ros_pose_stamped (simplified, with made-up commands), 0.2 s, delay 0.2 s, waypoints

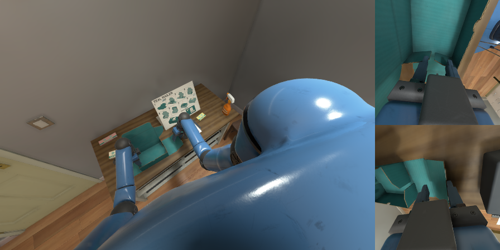R 490 -220 50, 2 32 -95, -3 -95 -32, 47. L 489 88 76, -6 1 -100, -100 4 6, 45. Base. Camera 82 -40 908, 45 -31 -84, -57 -82 0
right_pose: {position: {x: 0.4904, y: -0.2205, z: 0.0504}, orientation: {x: -0.986, y: 0.015, z: -0.005, w: 0.164}}
right_gripper: {position: 0.0470}
left_pose: {position: {x: 0.4889, y: 0.0882, z: 0.0761}, orientation: {x: 0.691, y: -0.722, z: -0.024, w: 0.016}}
left_gripper: {position: 0.0454}
base: {forward: 0.0000, left: 0.0000, turn_left: 0.000}

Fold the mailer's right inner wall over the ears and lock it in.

right_pose: {position: {x: 0.4923, y: -0.2045, z: 0.0593}, orientation: {x: -0.986, y: 0.016, z: -0.004, w: 0.163}}
right_gripper: {position: 0.0066}
left_pose: {position: {x: 0.4898, y: 0.0877, z: 0.0624}, orientation: {x: 0.695, y: -0.719, z: -0.021, w: 0.021}}
left_gripper: {position: 0.0459}
